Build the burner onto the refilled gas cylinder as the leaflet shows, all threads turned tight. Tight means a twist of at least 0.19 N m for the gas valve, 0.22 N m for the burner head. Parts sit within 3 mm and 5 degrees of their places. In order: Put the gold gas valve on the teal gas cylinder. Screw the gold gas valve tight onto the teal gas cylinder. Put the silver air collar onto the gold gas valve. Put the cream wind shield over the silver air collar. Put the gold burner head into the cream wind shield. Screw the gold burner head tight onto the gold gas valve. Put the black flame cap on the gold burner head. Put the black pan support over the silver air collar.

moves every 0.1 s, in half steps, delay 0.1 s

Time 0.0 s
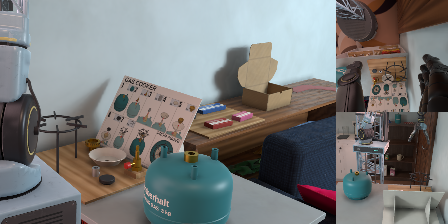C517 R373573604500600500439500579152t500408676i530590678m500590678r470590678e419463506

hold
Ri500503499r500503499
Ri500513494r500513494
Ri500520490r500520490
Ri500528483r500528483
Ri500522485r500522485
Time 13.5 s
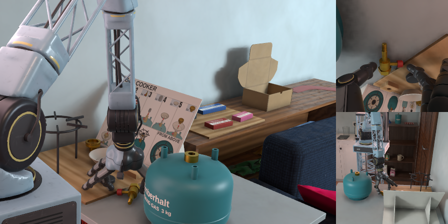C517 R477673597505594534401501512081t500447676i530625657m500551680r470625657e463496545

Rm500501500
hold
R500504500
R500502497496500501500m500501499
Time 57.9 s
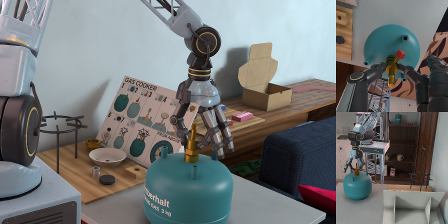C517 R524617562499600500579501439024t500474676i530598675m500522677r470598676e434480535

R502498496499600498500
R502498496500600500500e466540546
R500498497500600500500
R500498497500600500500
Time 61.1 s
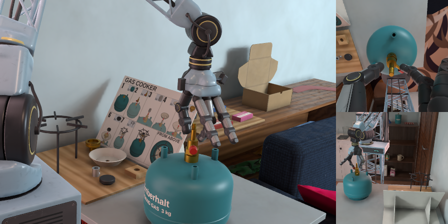C517 R524610562500600500565500424041t500467676i530624658m500531678r470625657e428481537

R500498500499402498500
R498500501500402500500
R500500500500402500500e532478461
R500500500500400500500
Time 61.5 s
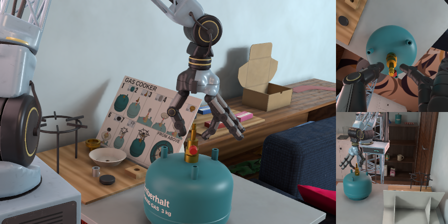C517 R524610562500600500599500486041t500467676i530624658m500531678r470625657e435475528

R498498501500400500500
R500498500500402500500e527484467
R500500497498402501500
R498500501498402501500
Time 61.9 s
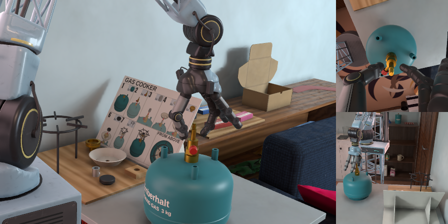C517 R524610562500600500584500555041t500467676i530624658m500531678r470625657e441471520

R500500500500402500500
R500498500500402500500
R499498498500404500500e519492476
R500500500500406500500
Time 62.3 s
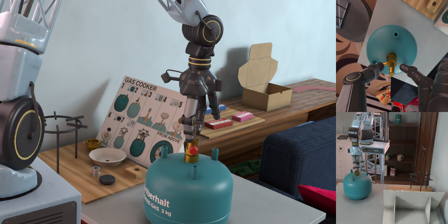C517 R523609562500600500527500596041t500467676i530624658m500531678r470625657e447468514

R499502498500406500500
R499500498500406500500
R500500500500406500500
R500500500500406500500e517496483
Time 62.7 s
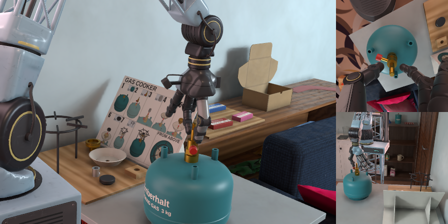C517 R523610562500600500460500591041t500467676i530624658m500531678r470625657e451467509

R500500500500404500500
R497498500500404500500
R500498497500406500500
R499500498500406500500
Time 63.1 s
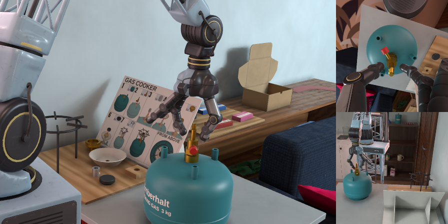C517 R523609562500600500410500544041t500467676i530624658m500531678r470625657e455466505

R500512500500408500500e519504492
R500524500499412498500
R500530500500426500500
R500526497500442500500
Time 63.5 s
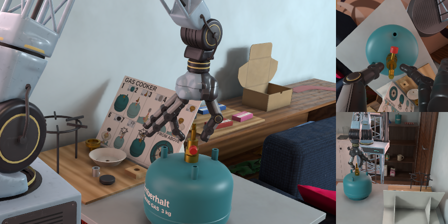C517 R523613562500600500402500481041t500467676i530624658m500531678r470625657e459466502

R500520497500460500500
R498514501500474500500
R498508501500486500500
hold
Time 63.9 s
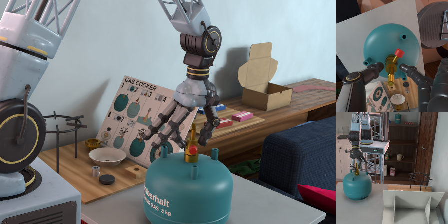C517 R523616562500600500411500455041t500467676i530624658m500531678r470625657e463468502

hold
hold
Rt500504500m500497500
Rt500506500m500495500
hold
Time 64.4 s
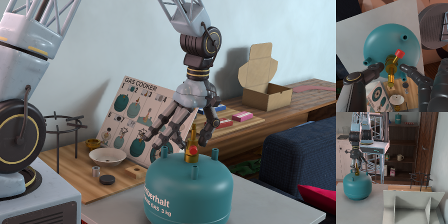C517 R523617562500600500411500455039t500468676i530624658m500530678r470625657e463468502

Rt500506500m500495500
Rt500506500m500495500
Rt500501500m500495500
Rm500495500
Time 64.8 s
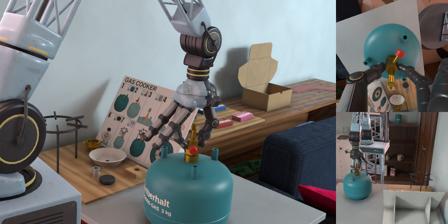C517 R523617562500600500411500455028t500473677i530624658m500524678r470625657e463468502

Rt500504499m500498499
Rt500510497i500498501m500490497r500498502
Rt500516495i500495505m500483493r500494505
R500500500500510500500t500517494i500491507m500479492r500491508
R499498498500534500500t500517494i500492506r500492507
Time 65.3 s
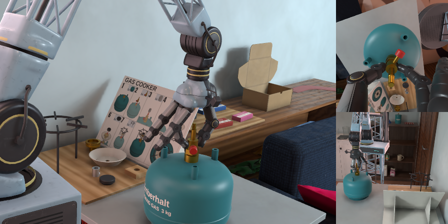C517 R523617562500600500411500455024t500474676i530619662m500522678r470621660e463468502

R499498498500558500500i500492506m500479492r500492506
R499498498500578500500i500492505r500492506e480502519
R500498500500592500500i500492505
R500498500500596500500
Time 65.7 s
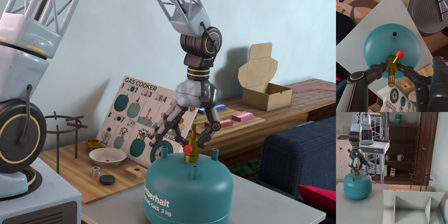C517 R523617562500600500400500498024t500475676i530608670m500522678r470609670e461468505

R500498500500598500500i500493504r500499500
R500498500500598500500e476502525
R500498500500596500500
R500498500502594499500i500496502r500495503
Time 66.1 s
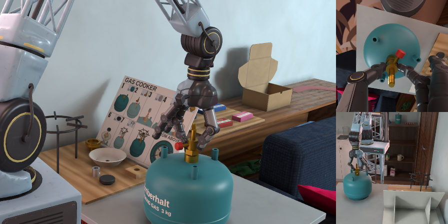C517 R523617562500600500423500563024t500475676i530601674m500522678r470607670e457469509

R500498500502596499500r500493504e473506524
R500498500500596500500
R500498500500598500500i500497501
R500498500500598500500r500497501
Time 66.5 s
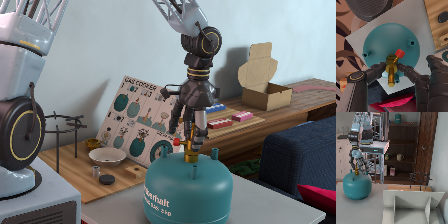C517 R523617562500600500481500598024t500475676i530598675m500522678r470601674e452470514

R500498500500600500500e471512531
R500498500500600500500i500498501r500497501
R500498500500600500500r500496502
R502498499500600500500e469514535
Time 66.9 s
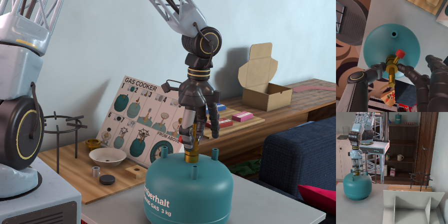C517 R523617562500600500551500586024t500475676i530595676m500522678r470598675e446472520

R503498500500600500500
R500498500500600500500
R502498499502600499500e465520536
R502498499502600499500
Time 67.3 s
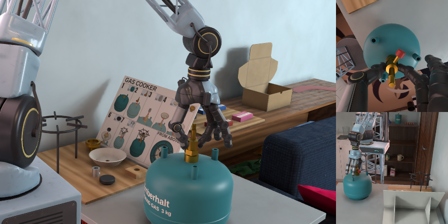C517 R523617562500600500595500530024t500475676i530594677m500522678r470595677e440475527

R502498499500600500500
R502498499500600500500e466530544
R502498499500600500500
R502498499500600500500
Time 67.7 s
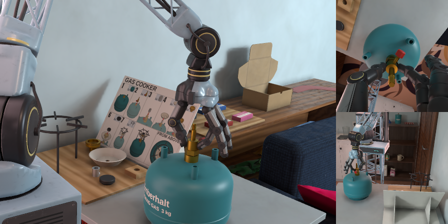C517 R523617562500600500591500459024t500475676i530594677m500522678r470595677e433480536

R502498499500600500500e464538545
R502498499500600500500
R502498499500598500500e466544546
R502498499500598500500
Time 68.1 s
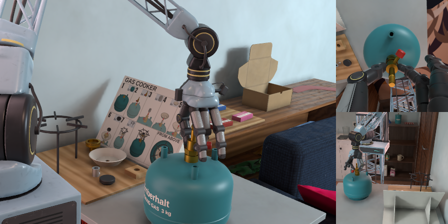C517 R523617562500600500541500409024t500475676i530594677m500522678r470595677e426488545

R500498500500596500500
R502498499500596500500e472546541
R502498499502596499500
R500496500502594499500e475550539
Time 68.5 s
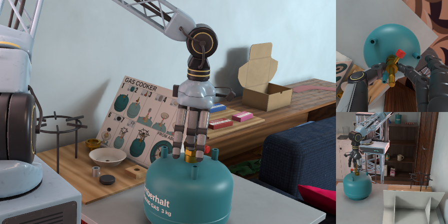C517 R523617562500600500473500404024t500475676i530594677m500522678r470595677e420497554

R500496500500592500500
R500498500500586500500
R500498500500572500500
R500496500503552500500e491528518
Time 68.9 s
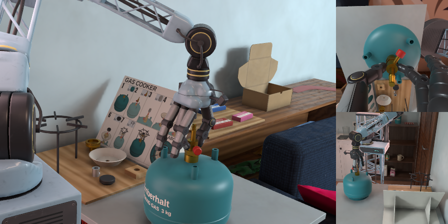C517 R523617562500600499421500439024t500475676i530594677m500522678r470595677e415507561

R500498500500526500500
hold
hold
R500496500t500513496m500481493
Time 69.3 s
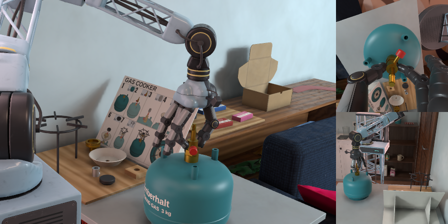C517 R523617562500600499411500454024t500475676i530594677m500522678r470595677e414512564

Rt500505498m500492497
R500494500t500499500m500500501
R500492500m500501500
R499486498502494499500t500499500
R500480497500486500500t500499500m500500499
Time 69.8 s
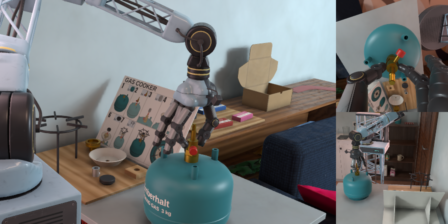C517 R523616562500600499412500453028t500474676i530594677m500525679r470595677e413511564

R500476497500472500500t500498500m500501500
R502476499500458500500t500494500i500507497m500505500r500507497
R500480500500438500500t500493500i500517491m500507500r500517491
R500484500500422500500i500523486r500521487e515452465
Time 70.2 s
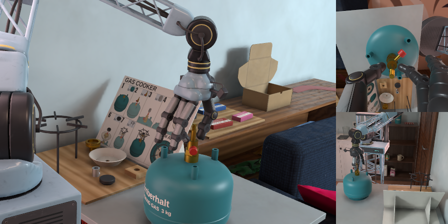C517 R523612562500600500426500433034t500470676i530598675m500527679r470599675e414506560

R502492499500412500500i500519487r500518488e518452462
R500496497498410501500r500514489e521454462
R500498497498410501500i500508493
R502500499500410500500r500505495
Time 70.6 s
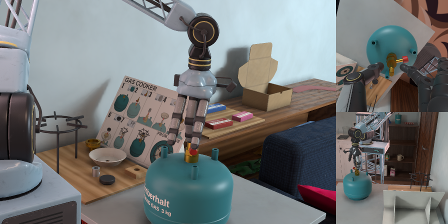C517 R523610562500600500479500402042t500466676i530620661m500532679r470620661e417496552

R500500500500408500500i500504496e525456458
R500500500499408498500r500502498
R500498500499410498500
R500500500500410500500e530464457
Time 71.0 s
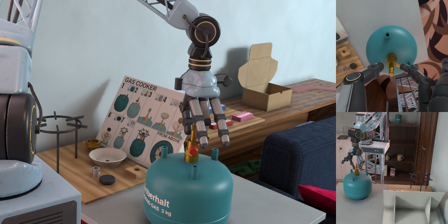C517 R523610562500600499544499410043t500466676i530624657m500532678r470624657e423487544

R502512499500410500500
R501526502500414500500
R500528500500430500500e532488482
R500524500500446500500e524494491
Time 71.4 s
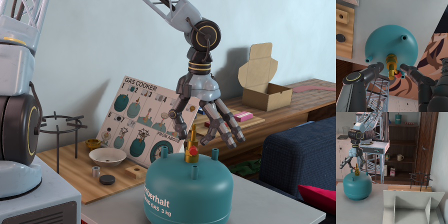C517 R524613562500600500586500448043t500466676i530624657m500532678r470625657e430480536

R499518498500464500500e516498495
R500512500500478500500
R500506497500490500500
hold
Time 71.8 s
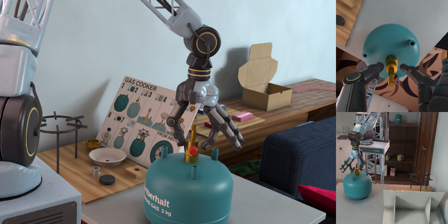C517 R524617562500600500597500477043t500466676i530624657m500532678r470625657e434480535

R500500500
hold
Rt500503499m500497499
Rt500506499m500494499
hold
Rt500505500m500496500
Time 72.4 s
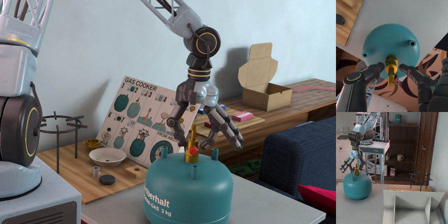C517 R524617562500600500597500477036t500469676i530624657m500528678r470625657e434480534

Rt500505500m500496500
Rt500504500m500496500
Rt500499500m500496500
Rm500496500
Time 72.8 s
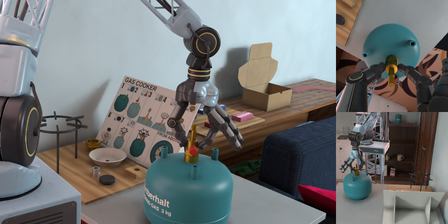C517 R523617562500600500597500477028t500473676i530624657m500523678r470625657e434480534

Rt500501500m500499500
Rt500513496i500497503m500485494r500496503
Rt500524492i500495504m500469486r500493506
Rt500530487i500493506m500459478r500493506
R500498500500504500500i500492506r500492506
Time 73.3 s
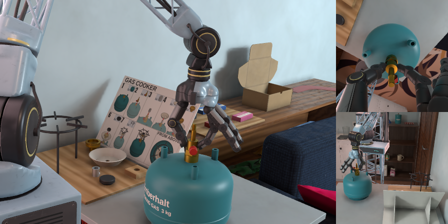C517 R523617562500600500597500477023t500474676i530621660m500521677r470620660e434480534

R500498500500524500500t500529487i500492506r500492506
R500498500502548499500i500492506r500492506
R502498499502562499500i500492505r500492505
R502498499500566500500i500492505r500492505e477522532
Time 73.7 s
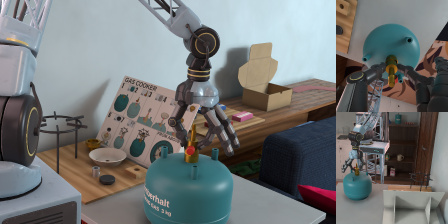C517 R523617562501600500590500456023t500475675i530612667m500521677r470611667e433481536

R502498499501568502500i500492505r500492505
R500498500500570500500i500492505r500492505
R502498499500576500500i500492504m500459478r500491504e472532536
R500498500500580500500i500492504r500494503
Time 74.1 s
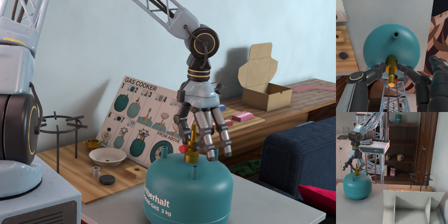C517 R523617562500600500558500418023t500475675i530602673m500521677r470601673e428485542

R500498500500574500500i500494503r500495502
R502498499500564500500e479530528
R502498499500552500500
R496498498501544502500
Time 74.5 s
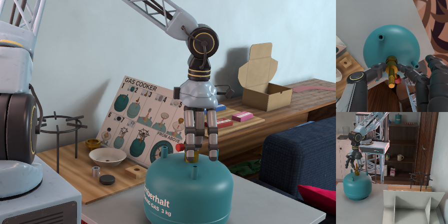C517 R524617562500600499512499401022t500475675i530595676m500521677r470595676e423492549

R496498498501536502500
R497498500500528500500e487516516
R497498500500516500500
hold
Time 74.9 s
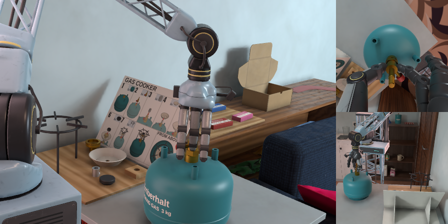C517 R524617562500600499489500401023t500475675i530595676m500521677r470595676e421496552

hold
R497500500500502500500
Rt500521491m500468485
R496498498t500507498m500488497
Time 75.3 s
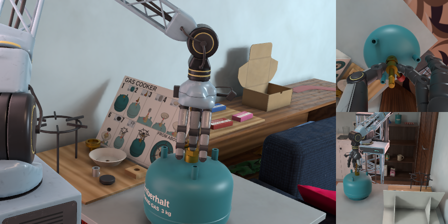C517 R524617562500600500488500401023t500475675i530595676m500521677r470595676e421496553

Rt500499500m500500501
R496496498m500501500
R497492500t500500499
R496466501t500500499m500500499
R489440506t500498499m500502499
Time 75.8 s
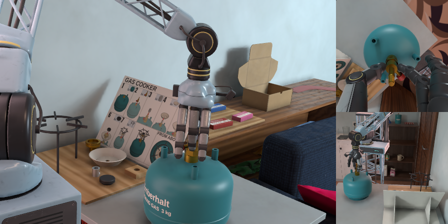C517 R523617562500600500487500401028t500473676i530595676m500524678r470595676e420496552

R462436526502492499500t500493500i500510495m500507499r500510495
R433454547500482497500i500519490m500509500r500519489e430480472
R408478568499462496500i500522486r500520488
R397498574499444493500m500503501r500518488
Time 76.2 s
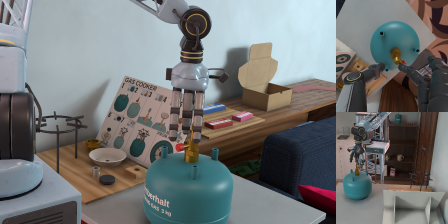C517 R516605567501600501493501400038t500468675i530604672m500529677r470604672e411490546

R396512575501428492500r500511492
R395518573502418490500i500506495r500508494e441470447
R394522576505412488500r500504496e456468443
R395526573508410488500e476464442
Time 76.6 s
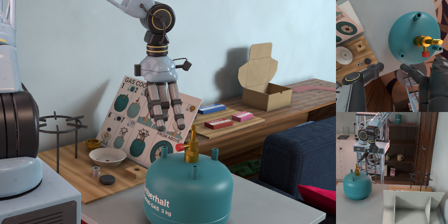C517 R495607582507600503540500409043t500466675i530614666m500532678r470622660e397485537

R398532571511408491500i500506495e499462449
R403538571511410494500r500501499
R409550572512416495500
R413560571512422498500i500505496
